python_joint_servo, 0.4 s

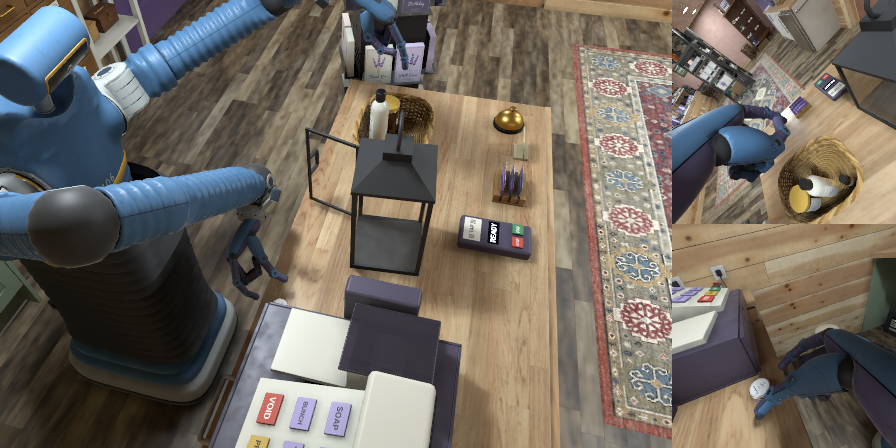R joints 137 20 -129 122 -84 113 53, 627 -192 44, 66 -48 -58, -61 -79 -4, 36, tips 16 5 143, 15 77 142, 6 34 80, -8 31 71. L joints 120 48 -71 96 80 -98 46, 745 285 332, 0 0 -100, -100 0 0, 0, tips 34 -90 107, 30 -118 142, 6 -31 68, -9 -28 61. Torso joints 223. Camera 924 -746 970, -16 63 -76, 97 25 0
right.servo_j([2.399, 0.348, -2.245, 2.135, -1.471, 1.965, 0.920])
right.gripper.move(0.036)
right.move_thumb(0.016, 0.005, 0.143)
right.move_index(0.015, 0.077, 0.142)
right.move_middle(0.006, 0.034, 0.080)
right.move_ring(-0.008, 0.031, 0.071)
left.servo_j([2.092, 0.840, -1.235, 1.681, 1.391, -1.707, 0.795])
left.gripper.move(0.000)
left.move_thumb(0.034, -0.090, 0.107)
left.move_index(0.030, -0.118, 0.142)
left.move_middle(0.006, -0.031, 0.068)
left.move_ring(-0.009, -0.028, 0.061)
torso.move(0.223)

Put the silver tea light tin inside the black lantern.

right.servo_j([2.399, 0.345, -2.252, 2.128, -1.457, 1.962, 0.925])
right.gripper.move(0.035)
right.move_thumb(0.015, 0.006, 0.143)
right.move_middle(0.007, 0.034, 0.080)
right.move_ring(-0.009, 0.032, 0.070)
left.servo_j([2.091, 0.840, -1.236, 1.682, 1.390, -1.706, 0.796])
left.move_middle(0.006, -0.030, 0.068)
left.move_ring(-0.009, -0.028, 0.062)
